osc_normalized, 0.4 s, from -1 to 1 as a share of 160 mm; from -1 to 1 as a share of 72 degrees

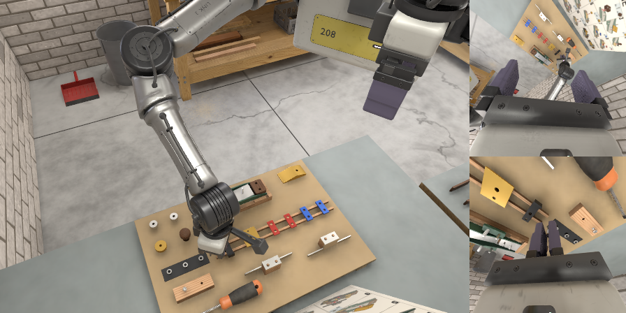R 538 -90 92, 0 0 -100, 96 27 0, 8. L 390 110 533, 0 0 -100, 100 -2 0, 94. Base. Camera 807 115 808, -56 -33 -76, -52 86 0

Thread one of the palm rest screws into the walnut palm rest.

[-0.469, -0.059, 0.036, -0.002, 0.000, 0.636, 0.88, 0.000, 0.000, 0.000, 0.000, 0.000, 0.000, -1.00, 0.000, 0.000, 0.000]
